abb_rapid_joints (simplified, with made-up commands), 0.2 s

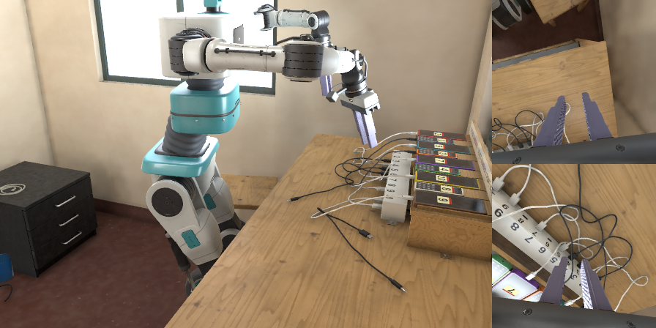R joints 92 26 -98 94 75 -67 45, 550 -49 139, 33 15 -93, -46 89 -2, 25. L joints 112 68 -105 118 92 -84 30, 435 307 213, 18 0 -98, 33 94 6, 30. Torso joints 351. Base. Camera 338 -1314 557, -12 92 -37, 99 13 0
T_ROB_R: MoveAbsJ [91.6,25.6,-98.3,94.3,75.1,-67.5,45.1], v10, fine, tool0;
T_ROB_R: g_MoveTo 24.6;
T_ROB_L: MoveAbsJ [111.9,67.8,-105.3,118.0,91.6,-83.8,29.8], v10, fine, tool0;
T_ROB_L: g_MoveTo 29.6;
Set_torso [350.5];
Set_base [0.0,0.0,0.0];

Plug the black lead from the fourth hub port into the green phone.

T_ROB_R: MoveAbsJ [90.2,32.5,-98.1,97.4,81.7,-62.8,19.1], v150, fine, tool0;
T_ROB_L: MoveAbsJ [111.3,67.8,-105.7,118.1,90.9,-83.2,30.0], v20, fine, tool0;
Set_torso [355.5];
Set_base [0.1,0.0,0.0];
